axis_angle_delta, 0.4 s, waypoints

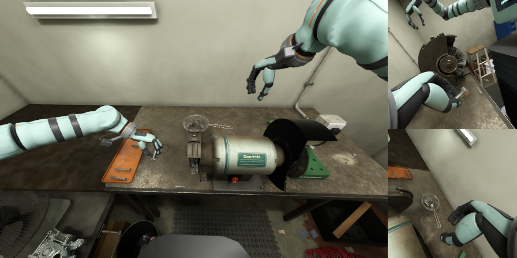R 454 -167 371, 0 0 -100, 95 32 0, 28, tips 13 19 105, 18 59 105, 3 60 106. L 398 168 132, -29 -23 -93, -20 96 -17, 5, tips 12 -31 104, 18 -48 105, 4 -49 104. Base. Head 2 40. Camera 103 3 551, 73 2 -68, 3 -100 0

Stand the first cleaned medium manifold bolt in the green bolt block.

right position: -0.5 13.0 -0.2; rotation: 0.01 -0.02 1.00 5.6; gripper: 2.8; thumb: 0.0 0.0 0.0; index: 0.0 0.0 0.0; middle: 0.0 0.1 0.0
left position: 1.1 0.1 3.2; rotation: -0.48 0.74 0.48 29.0; gripper: 0.0; thumb: 0.1 -1.4 -0.5; index: -0.1 0.9 -0.4; middle: 0.0 0.4 -0.2
base: 0.0 0.0 0.0
